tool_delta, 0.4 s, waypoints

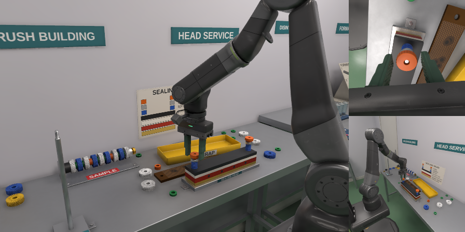R 67 386 793, 0 100 0, -77 1 64, 44. Base. Camera 1283, 0 30 95, 100 0 0

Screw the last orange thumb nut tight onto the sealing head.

R500500500500500500476 B500500500
